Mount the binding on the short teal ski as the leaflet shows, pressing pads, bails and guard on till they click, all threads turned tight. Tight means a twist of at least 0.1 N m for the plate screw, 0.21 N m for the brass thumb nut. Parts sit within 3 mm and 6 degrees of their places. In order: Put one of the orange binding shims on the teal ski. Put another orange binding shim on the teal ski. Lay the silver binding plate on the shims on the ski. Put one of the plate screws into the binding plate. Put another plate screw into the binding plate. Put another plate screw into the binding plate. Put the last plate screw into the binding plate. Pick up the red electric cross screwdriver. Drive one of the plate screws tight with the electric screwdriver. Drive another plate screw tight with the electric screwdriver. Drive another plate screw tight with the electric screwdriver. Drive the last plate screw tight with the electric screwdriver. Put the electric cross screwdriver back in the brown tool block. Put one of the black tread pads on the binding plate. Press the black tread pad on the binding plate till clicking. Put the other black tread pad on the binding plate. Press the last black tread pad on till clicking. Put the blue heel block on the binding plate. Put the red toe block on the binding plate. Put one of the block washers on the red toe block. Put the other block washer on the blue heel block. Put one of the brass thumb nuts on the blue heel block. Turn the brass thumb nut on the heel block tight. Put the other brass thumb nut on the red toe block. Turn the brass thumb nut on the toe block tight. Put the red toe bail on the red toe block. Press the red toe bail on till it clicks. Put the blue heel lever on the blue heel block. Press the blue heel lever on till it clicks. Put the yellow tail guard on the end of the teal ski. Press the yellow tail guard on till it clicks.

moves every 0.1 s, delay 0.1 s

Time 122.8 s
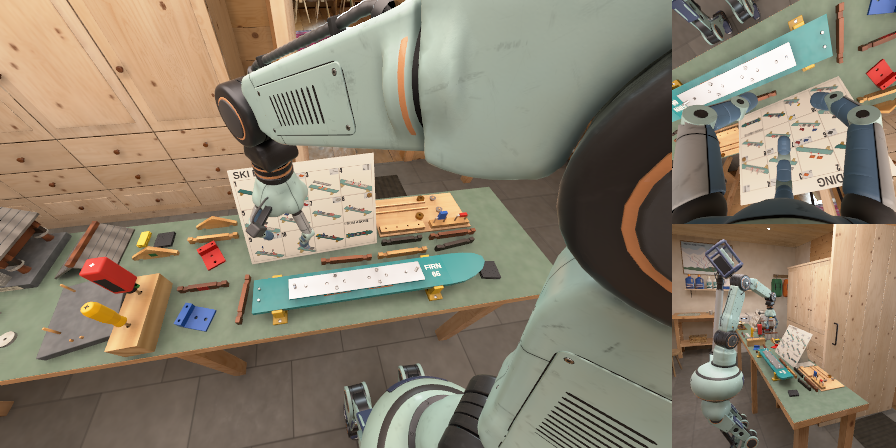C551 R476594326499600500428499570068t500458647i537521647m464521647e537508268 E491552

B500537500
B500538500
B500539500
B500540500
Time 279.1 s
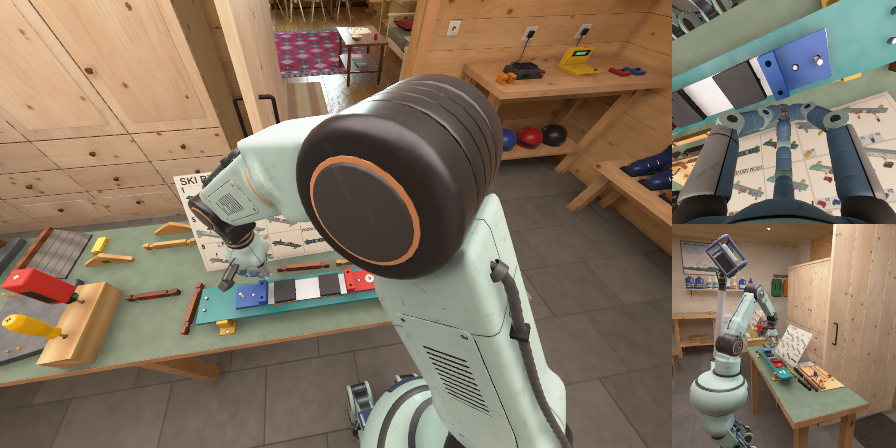C551 R449634321501600501426500567010t500488645i512506645m489506645e511523282 E491552

R474506480i496498498m504498498
R484506487
R492504494
R497502498i496499499
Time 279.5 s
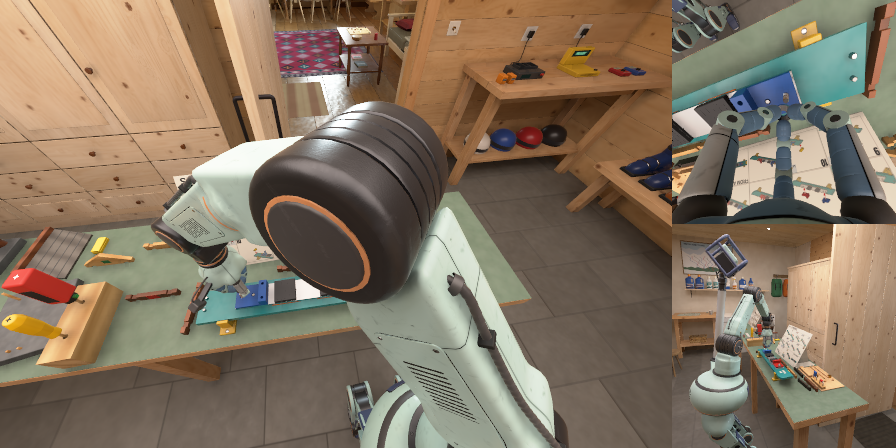C551 R438636313501600500426500567010t500488645i512506645m489506645e504526280 E491552

hold
Rm503499498
R501500500
hold
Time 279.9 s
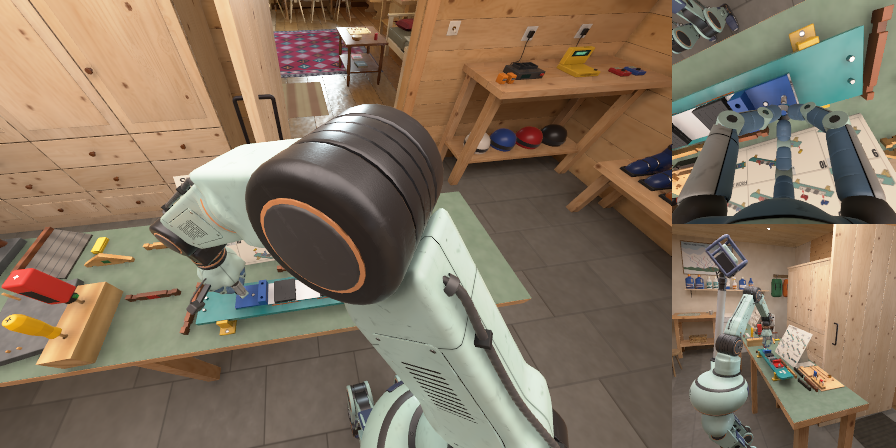C551 R438637312500600500426500567010t500488645i512507645m489506645e503526280 E491552

Ri497498498
hold
hold
R500501500
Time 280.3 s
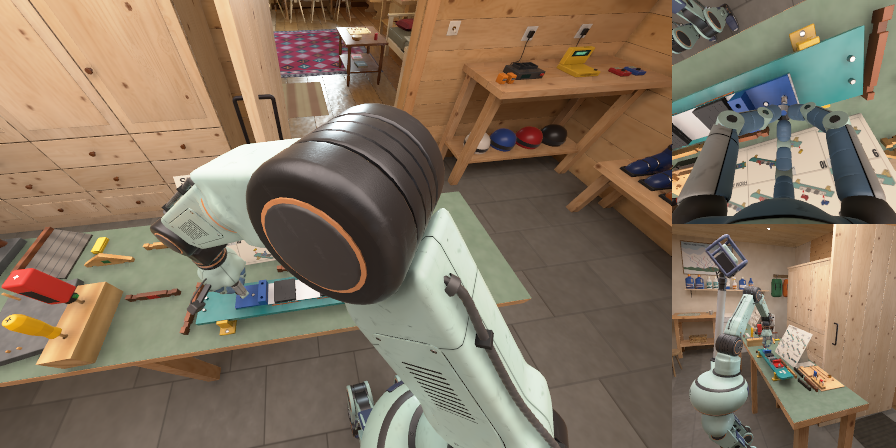C551 R438637312500600500426500567010t500488645i512507645m489506644e503526280 E491552

R500503499
R499504499
R499505498500500501500
R500505498
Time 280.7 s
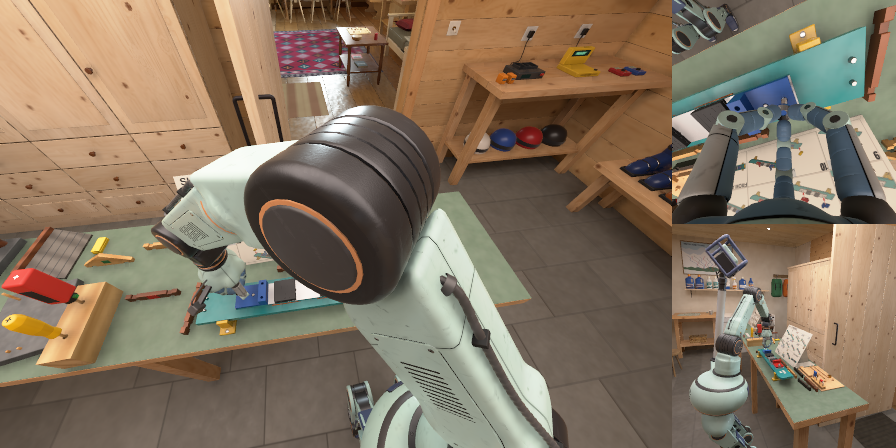C551 R438638312500600500426500567010t500488645i512507645m489506644e503527280 E491552

R500504499
R500504500
R500504500
R500504500
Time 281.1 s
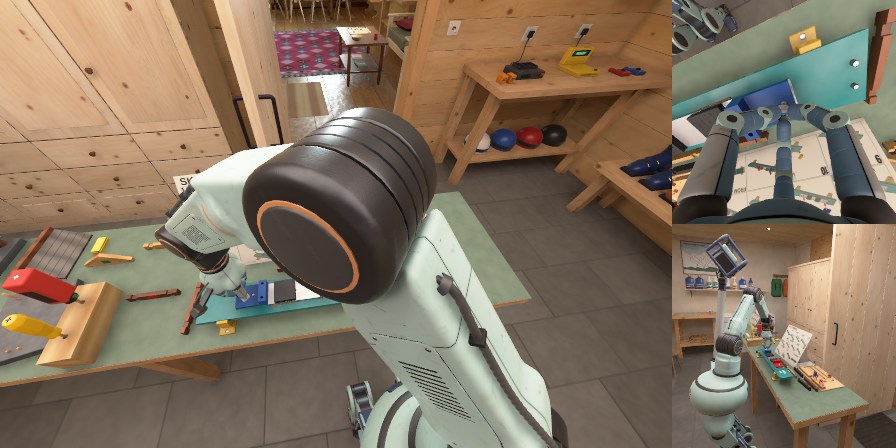C551 R438640312499600500426499567010t500488645i512507645m489506644e502527280 E491552

R500505500t500503499i496498498m504498499
R500507500i495497497m504497498
R500506500t500504498m505497498
R500506500
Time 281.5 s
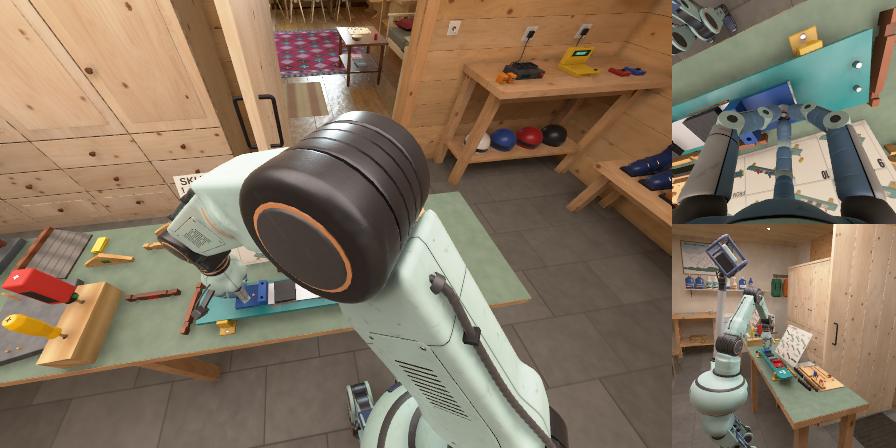C551 R438642311499600500426499567010t500488645i512507645m489506645e502528281 E491552

R500505500t500503498i496498498m503498498
R500505500t500502499
hold
R500503500t500503499
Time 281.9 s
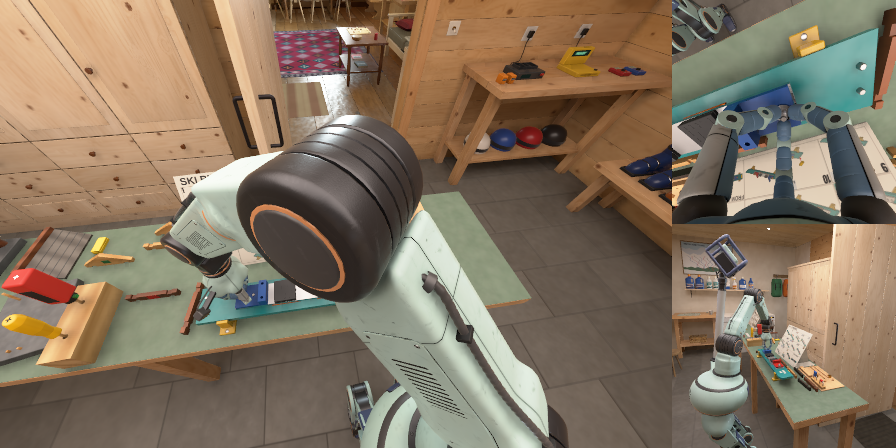C551 R438644312499600500426499567010t500488645i512507645m489506645e501529281 E491552

Ri495497498m504497498
R500500500t500504498i494496497m505497497
Rm506496497
hold
hold
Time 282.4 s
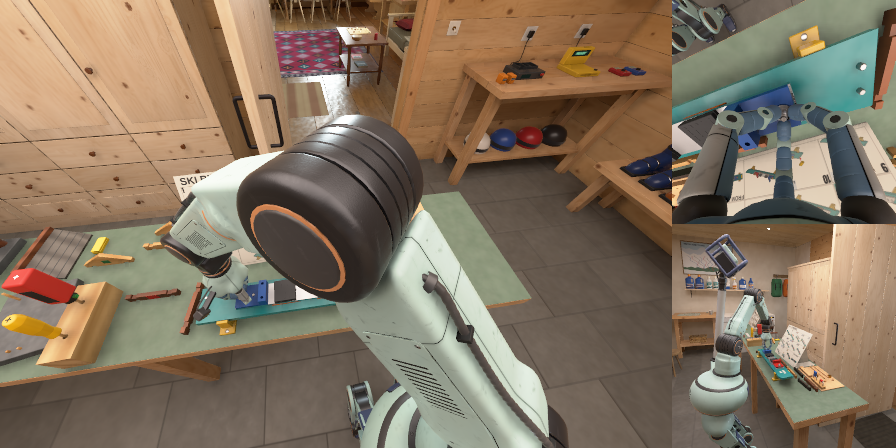C551 R438644311499600500426500567010t500488645i512507645m489506645e501529281 E491552

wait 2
Rm506497497
R500500500t500502499i496498498m503498498
Rt500497501i501500500m498501500
Rt500494502i504502502m495503502
Rt500493502i505503502m494504502
Rt500493502m495503502
R500500500i502501500
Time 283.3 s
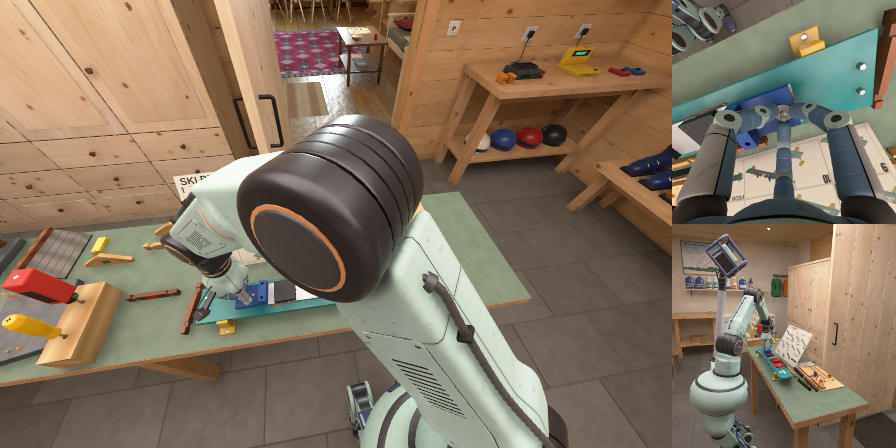C551 R438644311499600500426499567018t500483646i515508646m486508646e501529281 E491552

Rt500499500
hold
R500498500
R500495500
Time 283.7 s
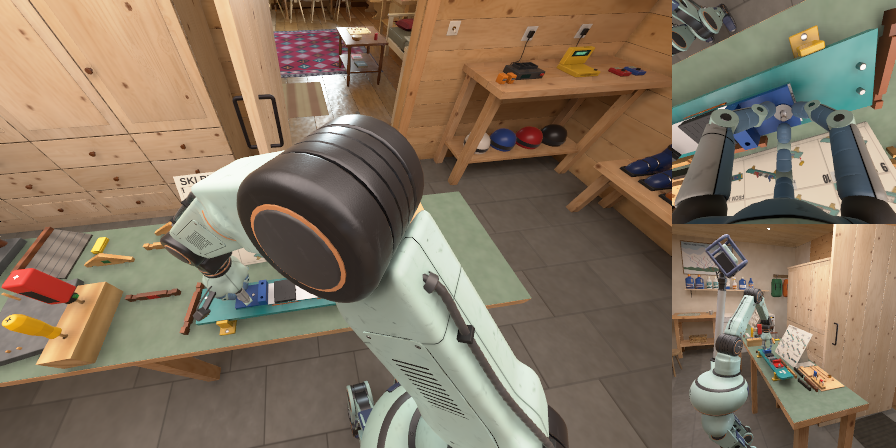C551 R438644311499600500426499567023t500480647i516509646m483510647e501529281 E491552

R500487501
R502481502t500494500i505503500m495503500
R508481505499499500500t500488500i511506500m490506500
R515484511i510506500
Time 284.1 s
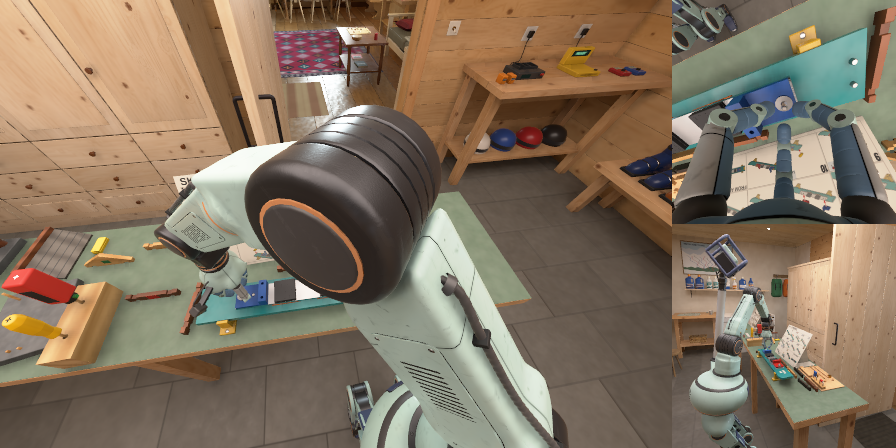C551 R439638312499600500426499567028t500477647i518511646m481511647e503526280 E491552

R526489520500499500500t500494500
R536492527500498500500
R542496531
R545499533500498499500
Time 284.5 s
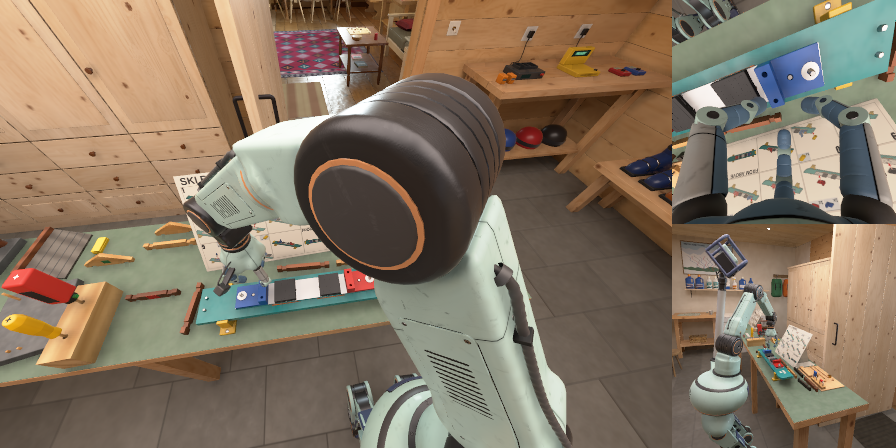C551 R451633321499600499424499565046t500469647i527516646m474515647e511522281 E491552

R545500534
R545500534500498499500
R545500533500498500500
R546500534501498500500
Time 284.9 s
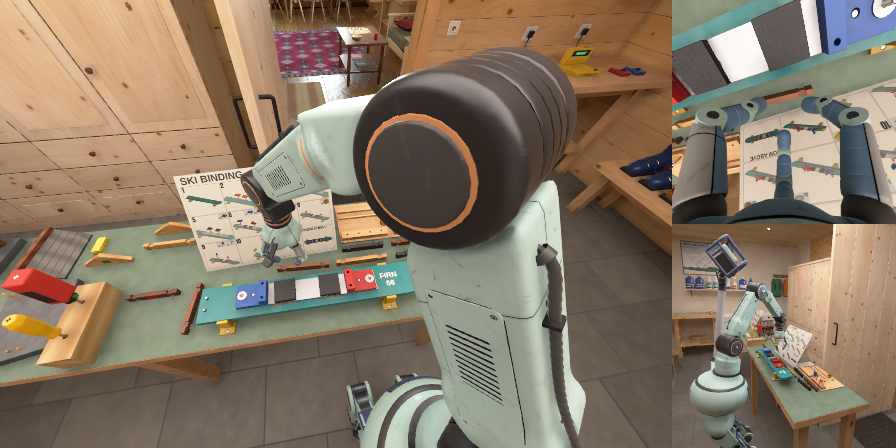C551 R471633336499600499422500563046t500469647i527516646m473516647e520520286 E491552

R545500534501498499500
R545501533500498499500
R545501534500498499500
R545501534
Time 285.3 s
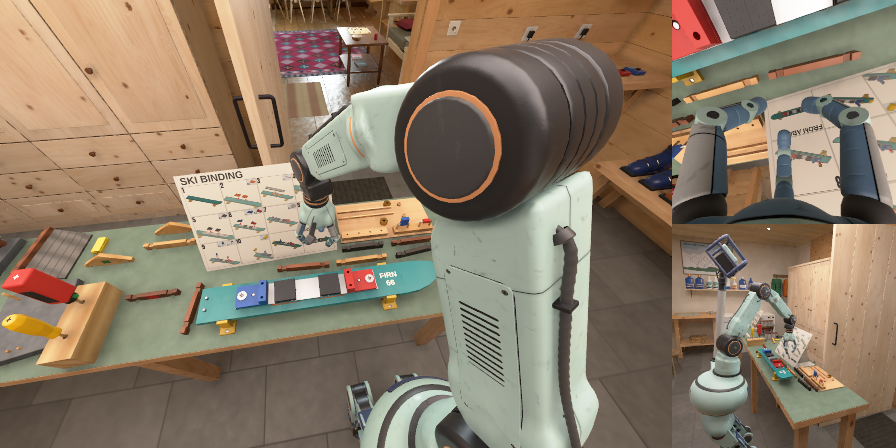C551 R491633351499600499421500561046t500469647i527516646m473516647e528520290 E491552

R544503534500498499500
R543505535
R541508537501498499500
R539510539501498499500
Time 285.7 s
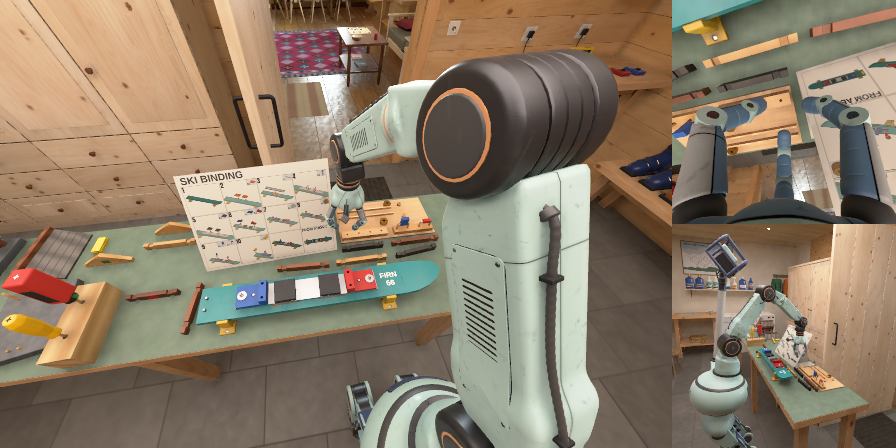C551 R510635366499600499419500559046t500469647i527516646m473516647e534523298 E491552

R538511542501498500500
R537511543501498500500
R536511543500498499500
R535511543
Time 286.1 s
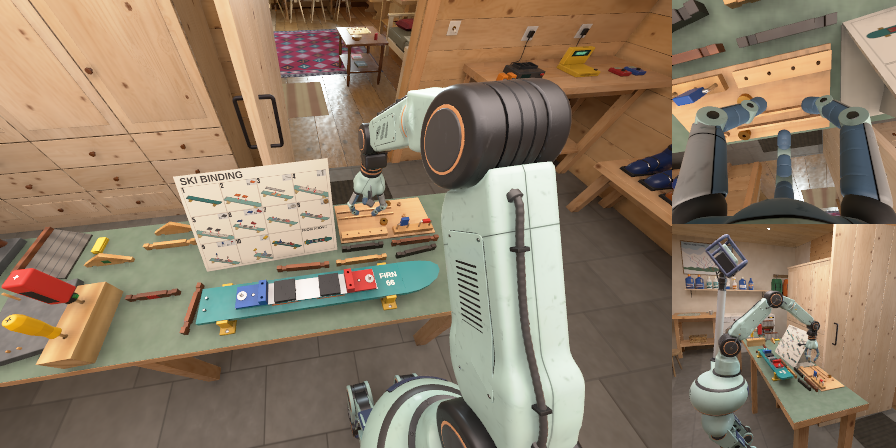C551 R526639384499600499417500556046t500469647i527516646m473516647e540532309 E491552

R535511543501498500500
R535511543501498500500
R533512540
R528513534501499499500
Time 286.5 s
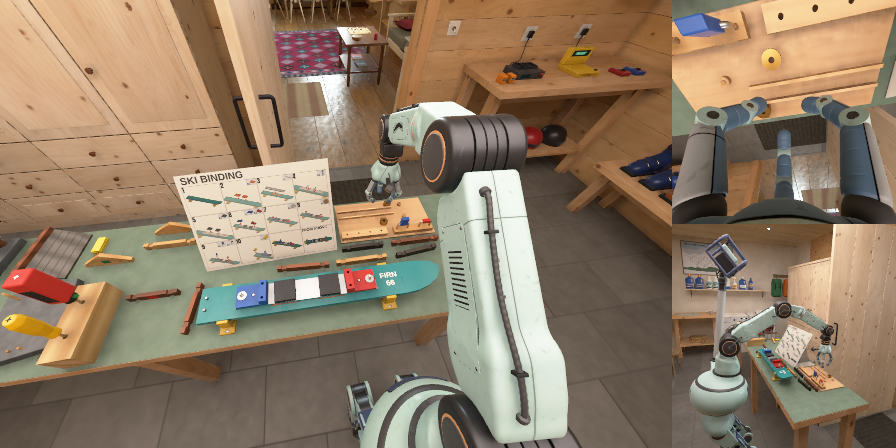C551 R542644402499600499416500554046t500469647i527516646m473516647e546546321 E491552

R519513523
R510513513501499500500
R504510505
R501507501
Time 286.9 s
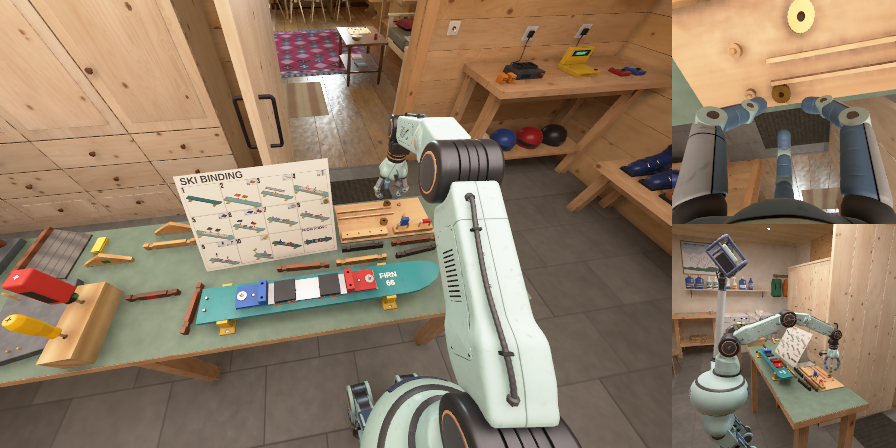C551 R549650411500600499415500552046t500469647i527516646m473516647e551559328 E491552

R500503500
hold
hold
R500500500
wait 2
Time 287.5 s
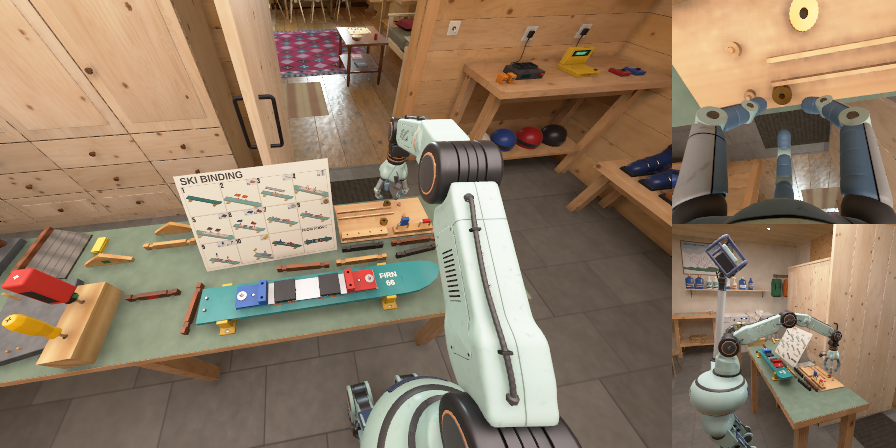C551 R549651411500600500415500552046t500469647i527516646m473516647e551560329 E491552

R500502500
R501505499
R502511499
R502516499
R501518499
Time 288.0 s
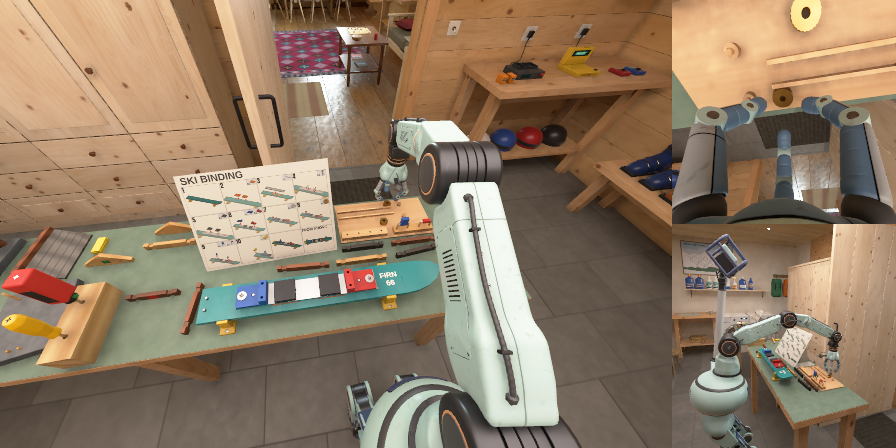C551 R550653411500600500415500552046t500469647i527516646m473516647e551561329 E491552

R500516499
R500511500
R500506500
R500503500
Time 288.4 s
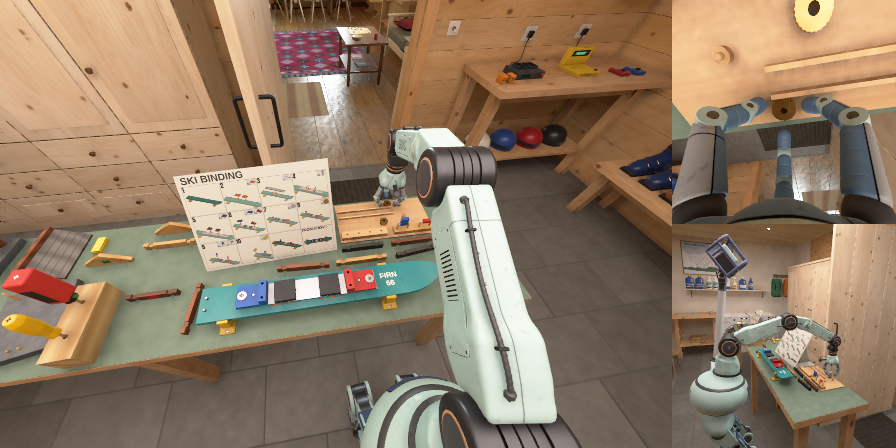C551 R550660411500600500415500552046t500469647i527516646m473516647e551564330 E491552

hold
Rt500505500i496498500m505497500
hold
Rt500505500i496498500m505497500
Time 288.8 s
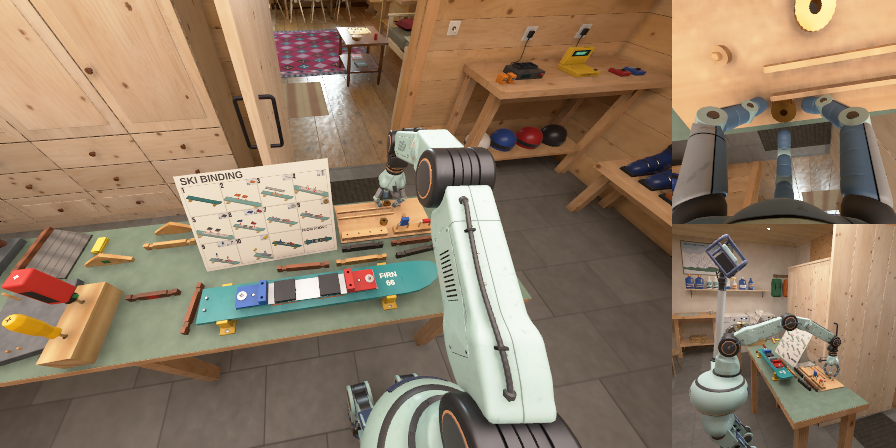C551 R550661411500600500415500552045t500470647i527515646m474515647e551564331 E491552

Rt500505500i496498500m505497500
Rt500505500i496498500m505497500
Rt500505500i496498500m505497500
Rt500506500i496497500m505497500
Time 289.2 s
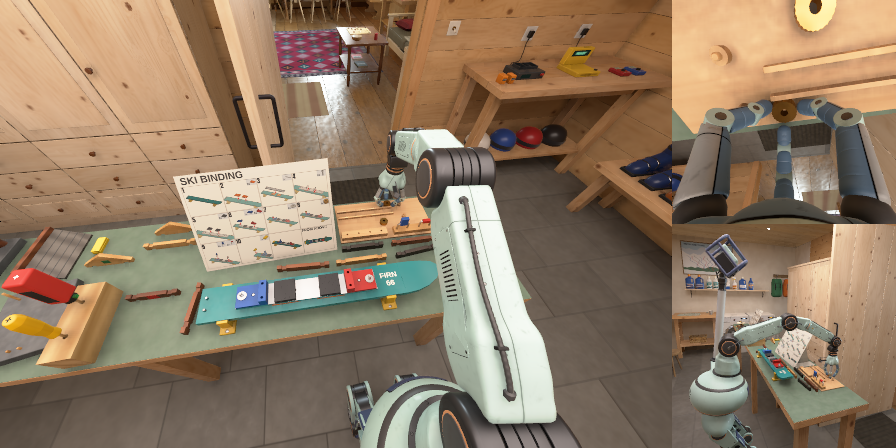C551 R550661411500600500415500552032t500477647i522513646m480511647e551564331 E491552

Rt500501500i500499500m505497500
Ri501500500m505497500
Rt500504498i496497498m504498498
Rt500508497i491494497m508495496
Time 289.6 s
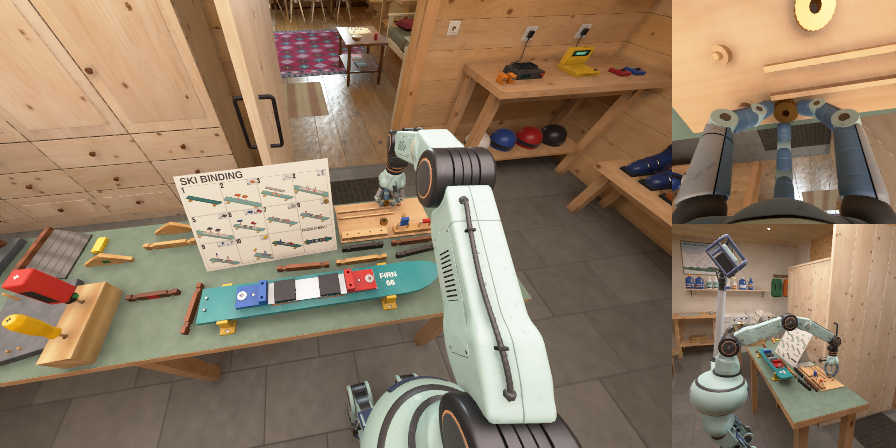C551 R550660411500600500415500552027t500478647i521513647m484509648e551564330 E491552

Rt500508497i491494496m508495495
Rt500507497i491494496m509495494
Rt500508497i491493496m510495495
Ri490493495m509495495
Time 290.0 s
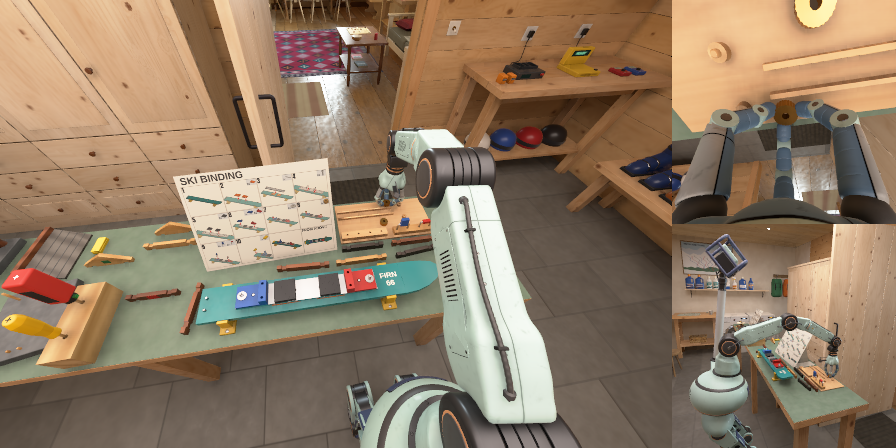C551 R550661411500600500415500552022t500481646i519512646m486507646e551564330 E491552

Rt500508497
Ri489492495
hold
R500498500
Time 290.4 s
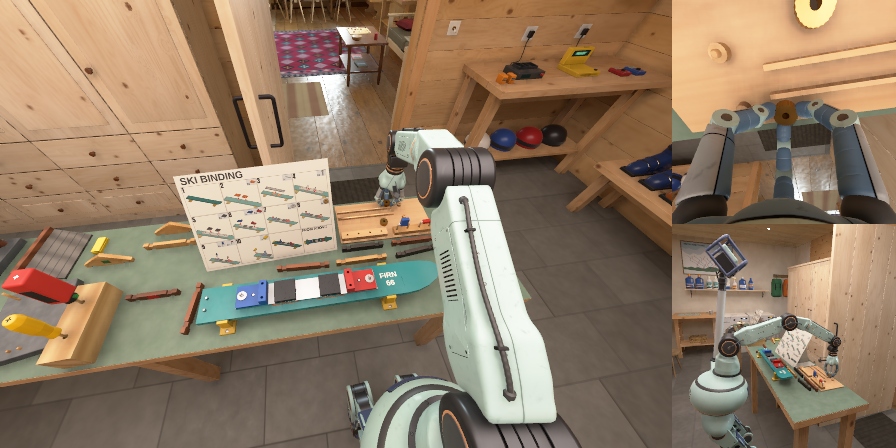C551 R550661411500600500415500552021t500482646i518512646m487507646e551564330 E491552

R500495500
R500485500
R500476499
R497469497500498500500t500509496m509496496
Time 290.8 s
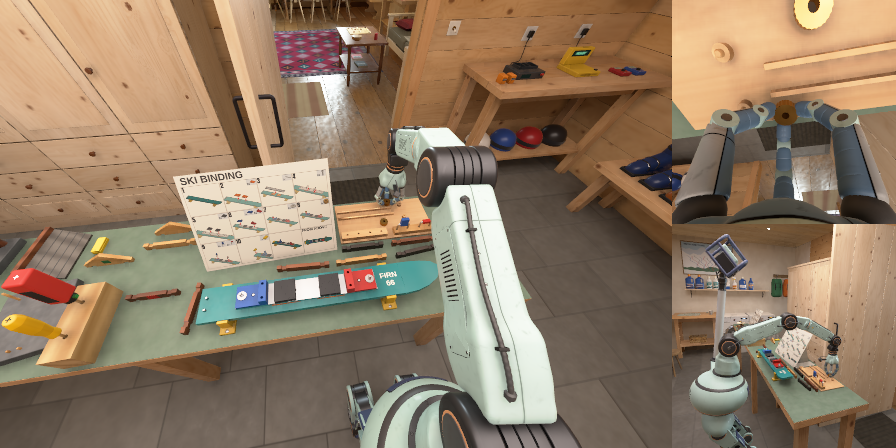C551 R550658410500600500415500552021t500482646i519512646m487507646e551563330 E491552

R494468493500495500500
R488474487500490500500
R484481481500486500500
R480486477500484500500
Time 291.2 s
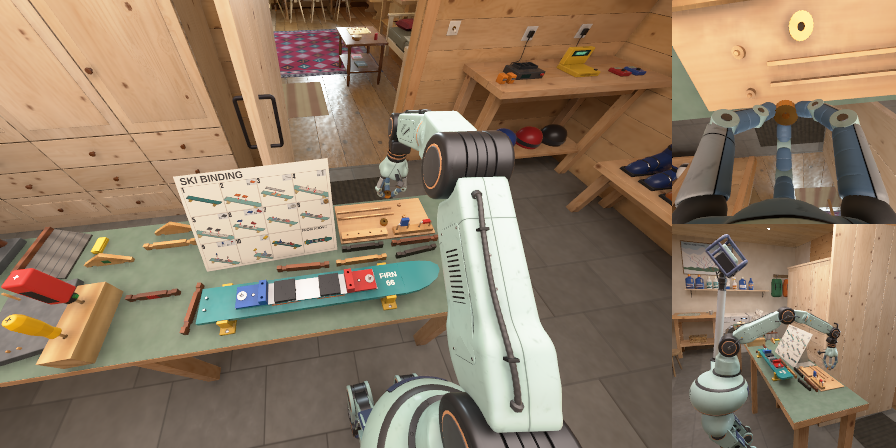C551 R547645407500600500411500546021t500482646i519512646m487508646e550553325 E491552

R479488475500483500500
R479489475499482500500
R479489475499482500500
R478489475499482500500
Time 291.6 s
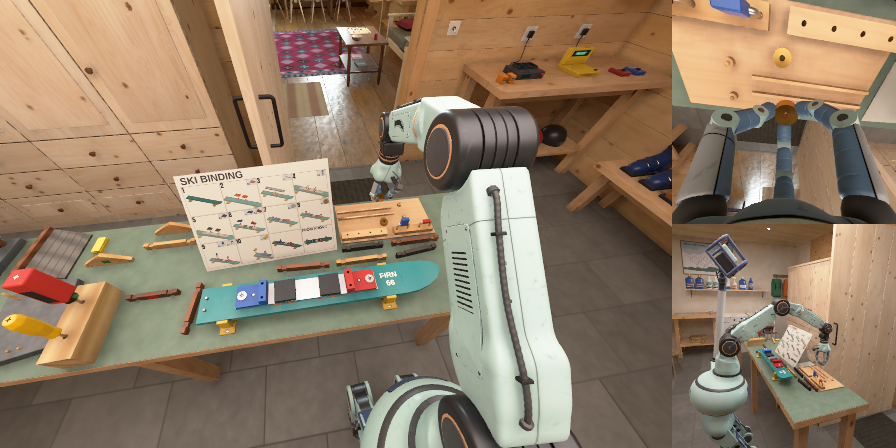C551 R538640397500600500402500522021t500482646i519512646m487508646e546542318 E491552

R479489475500482500500
R478489475500482500500i489491494m508496496
R479489475499482500500
R479489475499482500500
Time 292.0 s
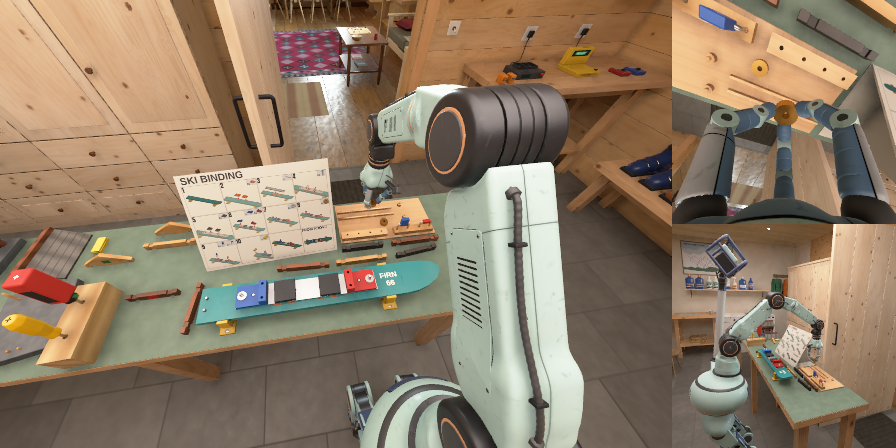C551 R529635387500600501400500495021t500482646i519512646m487508646e542532310 E491552

R478490475500481500500
R479490475500482500500
R479490475499482500500
R478493475499482500500
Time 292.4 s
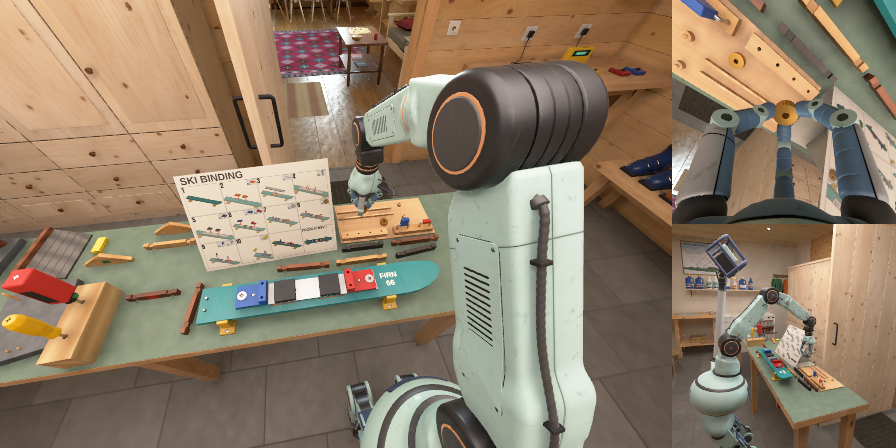C551 R520631376500600501405501468021t500482646i519511646m487508646e539525302 E491552

R478496477499482500500
R477498478499482500500m508497497
R476501478500482500500
R474502479500482501500
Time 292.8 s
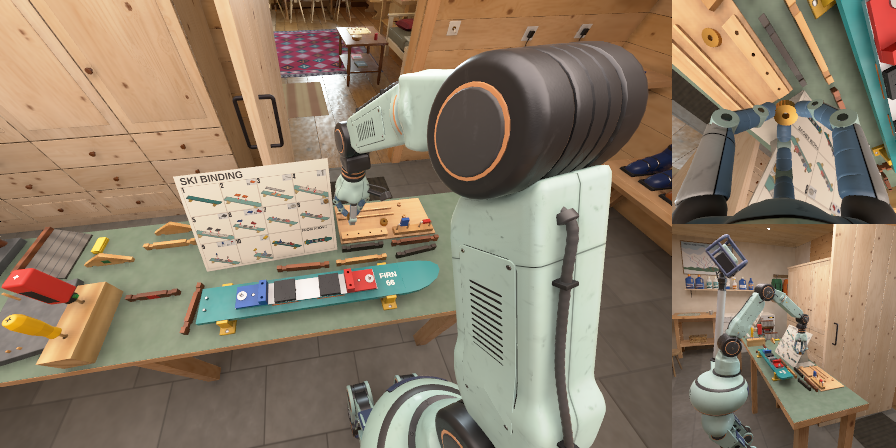C551 R510629365501600500418501443021t500482646i519511646m487508646e536521295 E491552

R474502480499482501500
R474501481499482500500
R474501481500482500500
R474502481500482500500
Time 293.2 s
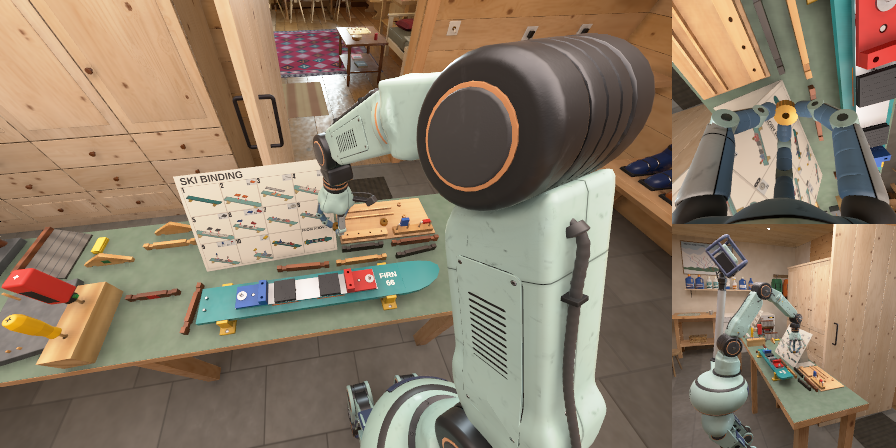C551 R499630356500600500436500423021t500482646i519511646m487508646e532520292 E491552

R474502481500482500500
R474502480500482500500
R474502480499482501500
R474502480499482501500
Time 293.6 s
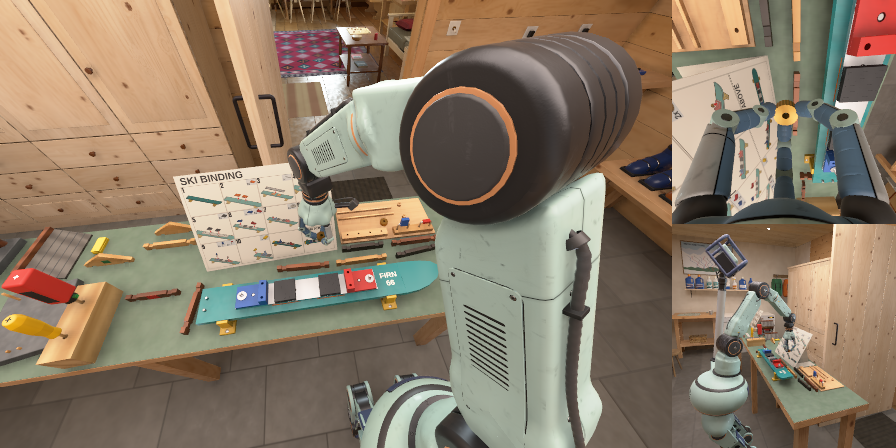C551 R487631348501600501459501409021t500482646i519511646m487508646e528519288 E491552

R474502481500482500500
R473501481500482500500
R473501481500482500500i488492494m507496497
R474502481500482500500
